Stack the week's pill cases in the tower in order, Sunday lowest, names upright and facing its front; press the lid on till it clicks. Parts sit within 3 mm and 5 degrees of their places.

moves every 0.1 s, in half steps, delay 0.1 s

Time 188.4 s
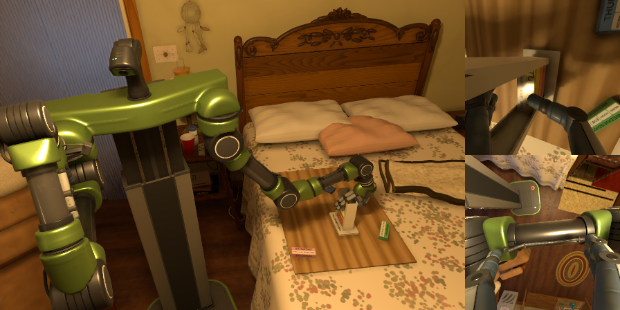C533 R395616395500600500537500407126t500425646i512574647m488574647e413640349 L617752519472596498596528506048t500487632i512422645m488422645e534707494

L496378501t500501500
L498386501t500501500
L496412501
hold
L496476501
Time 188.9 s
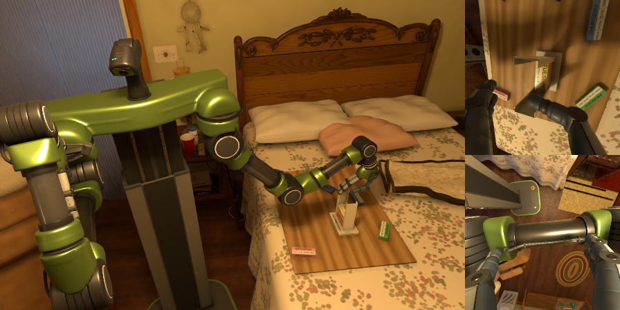C533 R395616395500600500537500407126t500425646i512574647m488574647e413640349 L617733519472596498596528506048t500487632i512422645m488422645e538704495

hold
hold
hold
L529478498501506496500t500516508i500508501m500508501
L560460493500514492500t500552514i500516502m500516502
L597460483501526487500t500551512i500514501
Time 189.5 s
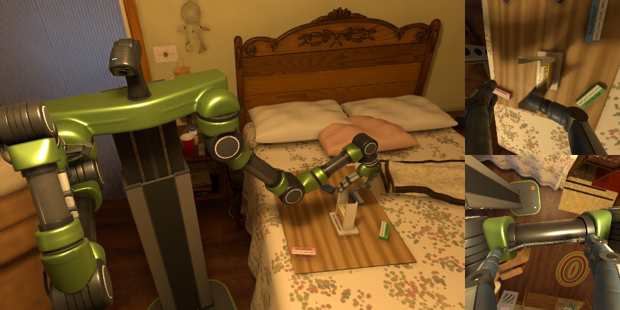C533 R395616395500600500537500407126t500425646i512574647m488574647e413640349 L617731519472596499596528505049t500490633i512424646m488423646e539703496

L618482475501534483500i500512500m500512500
L612532468502540479500i500510499m500511499
L595582462500542477500i500511500m500511500
L569622459499542475500t500502500i500511500m500511500
L551642458499540475500i500512500m500512500
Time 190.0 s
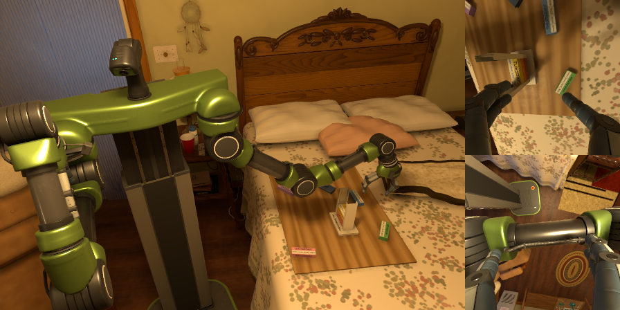C533 R395616395500600500537500407126t500425646i512574647m488574647e413640349 L641734514484599505597517480077t500540645i512446647m488447647e550693494

L535644461501536475500i500512500m500512500
L524638462502530477500t500497500i500501500m500501500
L515618466502524479500t500489499i500505500m500505500
L511596472503520482500t500498500i500502500m500502500
L503564482t500495499i500508499m500508499
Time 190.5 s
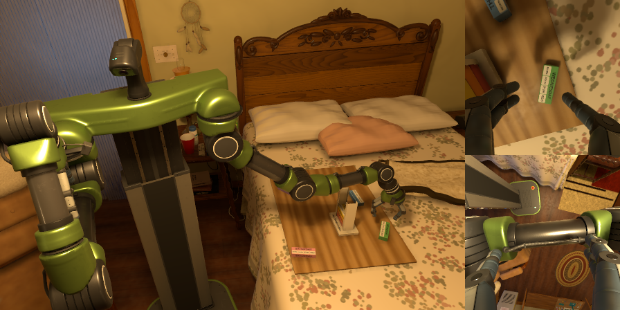C533 R395616395500600500537500407126t500425646i512574647m488574647e413640349 L648761506500600508591503459061t500535645i512457647m488457647e548696491

Lt500507501i500502500m500502500
hold
hold
L498498501499500498500
hold
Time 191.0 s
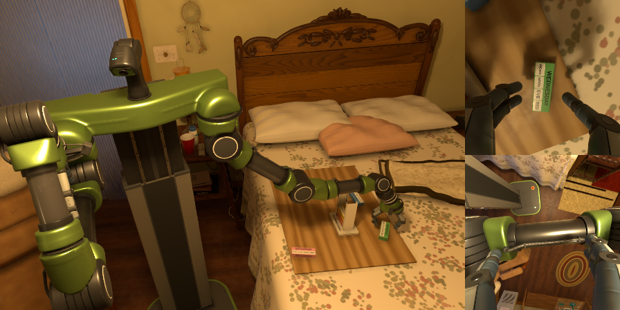C533 R395616395500600500537500407126t500425646i512574647m488574647e413640349 L649767504504600508589500455064t500541646i512460647m488460647e547697491

hold
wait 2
L496508501t500495500i500505500m500505500
L496518501
L498530501498500501500i500505500m500505500
L499532502t500495500i500505500m500505500
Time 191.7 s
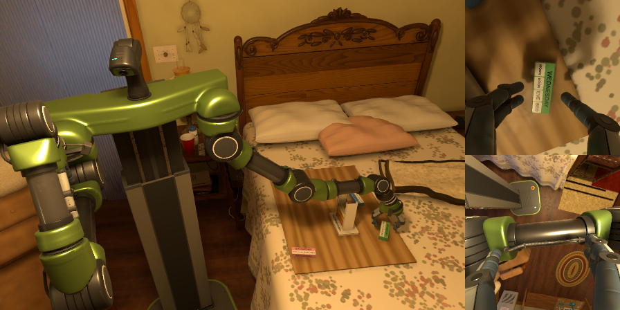C533 R395616395500600500537500407126t500425646i512574647m488574647e413640349 L649770504504600508589500455055t500537646i512464647m488464647e548696491

L499532502t500495500i500505500m500505500
L496526501t500495500i500505500m500505500
L498518501t500494500i500505500m500505500
L498512501t500494500i500505500m500505500
Lt500494500i500505500m500505500
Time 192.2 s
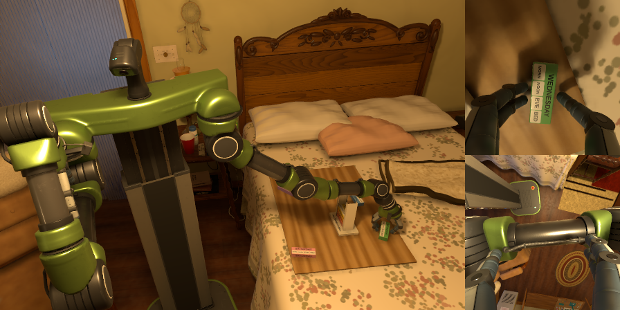C533 R395616395500600500537500407126t500425646i512574647m488574647e413640349 L649776504504600508589500455041t500529646i512471647m488471647e550693492

Lt500494500i500505500m500505500
Lt500494500i500505500m500505500
L496494501t500494500i500505500m500505500
L496478501t500494498i500504499m500504499
L496454501t500485494i500512496m500512496
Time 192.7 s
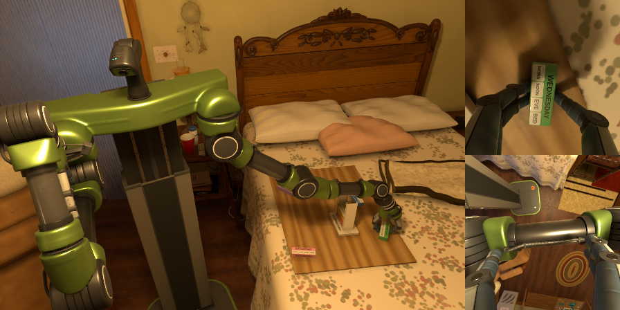C533 R395616395500600500537500407126t500425646i512574647m488574647e413640349 L649776504504600508589500455032t500524647i512475647m488475647e550693492

L498426507500496500500t500476489i500519493m500519493
L495404512500492500500t500475488i500521492m500521492
L490384522499486502500t500475489
L483368528499482502500i500521493m500521493
L474354534499476502500
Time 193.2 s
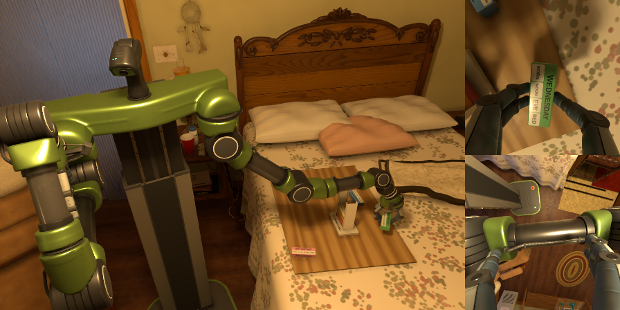C533 R395616395500600500537500407126t500425646i512574647m488574647e413640349 L648757507503600507592500461030t500522645i512475647m488475647e546698491

L463346538500472500500
L445342539502468499500
L425348536502464499500
L397370534502462499500
L374400532499460498500
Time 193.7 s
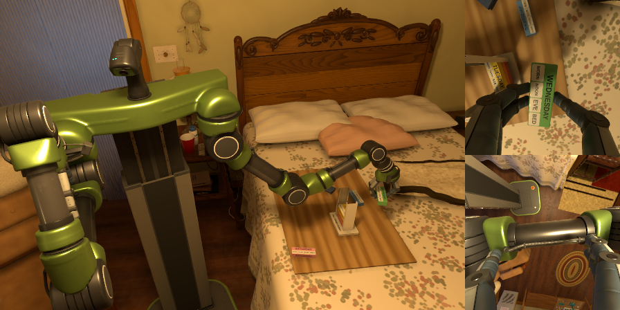C533 R395616395500600500537500407126t500425646i512574647m488574647e413640349 L637726514503600509598499482030t500522645i512475647m488475647e540703493

L360452528500462500500
L361498523501466502500
L380532518501474504500
L404544513501480504500
L440534507
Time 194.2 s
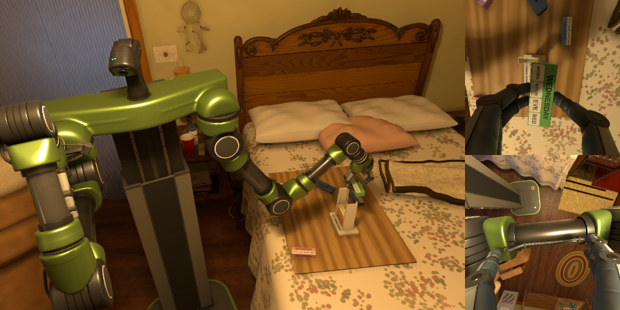C533 R395616395500600500537500407126t500425646i512574647m488574647e413640349 L612724518501600509600499504030t500522645i512475647m488475647e524714491

L468520503
hold
hold
L496498501
hold
hold
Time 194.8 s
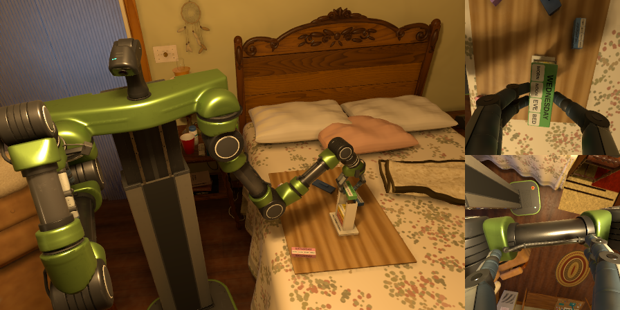C533 R395616395500600500537500407126t500425646i512574647m488574647e413640349 L608727518500600509600500506030t500522645i512475647m488475647e520716490

hold
Lt500476490i500522492m500522492
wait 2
L501506504497498505500
L504514505498498507500
L504518505498498507500
L503518503
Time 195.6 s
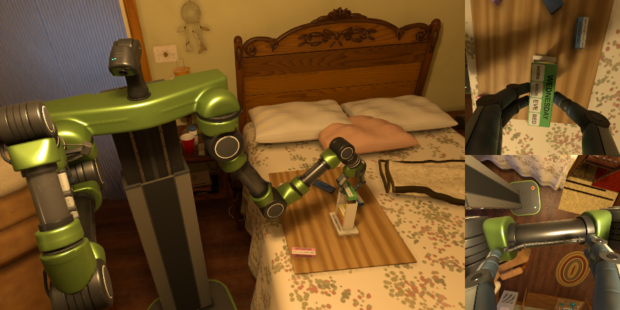C533 R395616395500600500537500407126t500425646i512574647m488574647e413640349 L608729519497600508600503507030t500522645i512475647m488476647e521716490

L500520500
L498520501
L496524501
L496524501
L496530501
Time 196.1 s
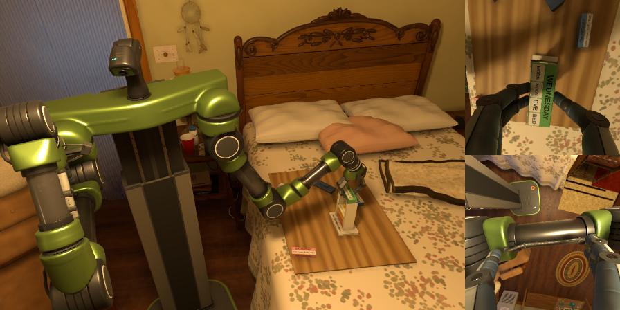C533 R395616395500600500537500407126t500425646i512574647m488574647e413640349 L609733519496600508600504507030t500522645i512475647m488476647e520716490

L498538501
L498556501t500477491
L498570501
L496574501
L496570501
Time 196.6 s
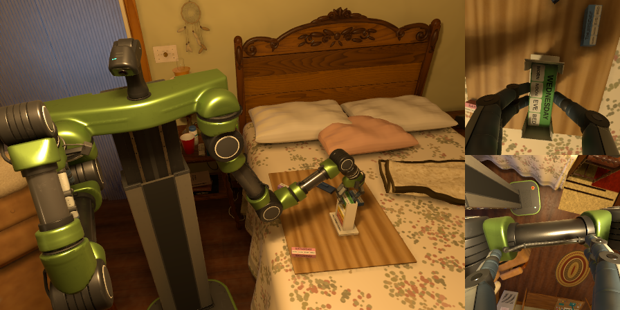C533 R395616395500600500537500407126t500425646i512574647m488574647e413640349 L609745519496600508600504507030t500522645i512476647m488476647e516718489

L496558501
L499546502
L498532501
L498520501
L498510501
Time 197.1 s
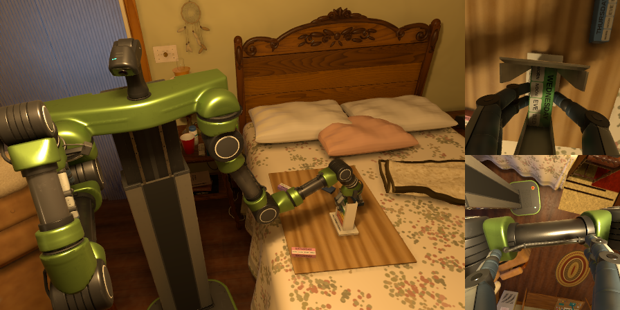C533 R395616395500600500537500407126t500425646i512574647m488574647e413640349 L609754519496600508600504507030t500522645i512476647m488476647e514719488

hold
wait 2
Lt500482494i500517495m500517495
L498494501t500494499i500506499m500506499
L498492501t500501500i500499500m500499500
L498488501t500502500i500498500m500498500
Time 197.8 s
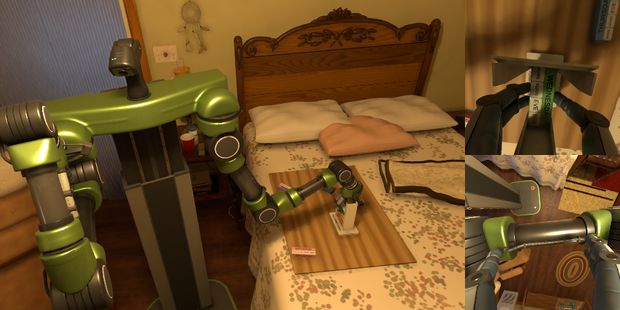C533 R395616395500600500537500407126t500425646i512574647m488574647e413640349 L609755519496600508600504507032t500524645i512475647m488475647e513719488

L498474501t500503500i500497500m500497500
L496456501t500504500i500496500m500496500
L496432501t500513500i500489500m500488500
L497414503t500514500i500488500m500488500
L499402502
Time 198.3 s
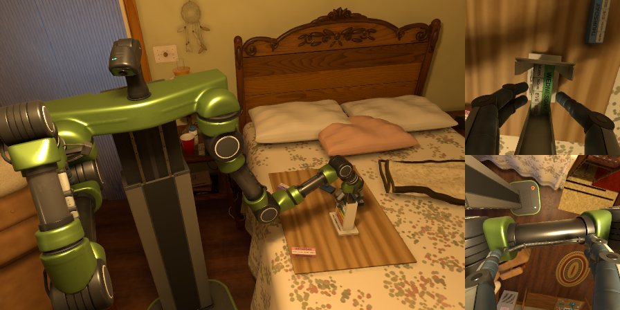C533 R395616395500600500537500407126t500425646i512574647m488574647e413640349 L609746519496600508600503507053t500535645i512465647m488465647e515719488

L499398502t500506500
L498404501
L498416501
L496442501
hold
